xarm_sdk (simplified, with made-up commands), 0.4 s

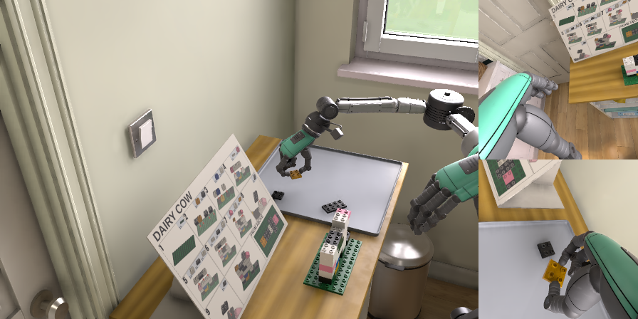R 544 -473 54, 0 -1 -100, 96 29 0, 15, tips 18 25 107, 18 67 108, 6 44 68, -10 40 60, -21 39 55. L 349 95 347, 0 0 -100, -100 0 0, 96, tips 15 12 123, 21 -106 124, 4 -106 125, -13 -107 122, -28 -104 102. Base. Camera 691 751 909, 1 -84 -54, -100 2 -5
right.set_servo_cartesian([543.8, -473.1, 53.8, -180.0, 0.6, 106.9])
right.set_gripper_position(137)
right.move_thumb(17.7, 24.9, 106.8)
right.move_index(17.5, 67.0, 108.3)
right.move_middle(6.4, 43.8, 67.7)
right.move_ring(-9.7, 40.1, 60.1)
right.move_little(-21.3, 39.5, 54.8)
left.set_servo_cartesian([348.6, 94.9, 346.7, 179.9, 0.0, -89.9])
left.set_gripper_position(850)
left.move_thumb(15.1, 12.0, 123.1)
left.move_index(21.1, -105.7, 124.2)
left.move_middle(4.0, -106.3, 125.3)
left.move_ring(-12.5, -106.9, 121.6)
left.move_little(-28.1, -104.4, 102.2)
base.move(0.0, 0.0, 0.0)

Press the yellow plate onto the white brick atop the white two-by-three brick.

right.set_servo_cartesian([534.3, -381.3, 88.3, -179.9, -0.8, 95.3])
right.set_gripper_position(6)
right.move_thumb(16.6, 27.8, 104.9)
right.move_index(18.3, 62.5, 106.5)
right.move_middle(6.4, 44.8, 65.0)
right.move_ring(-9.7, 41.2, 58.1)
right.move_little(-21.4, 40.8, 52.3)
left.set_servo_cartesian([349.0, 95.0, 346.4, 179.9, 0.0, -89.9])
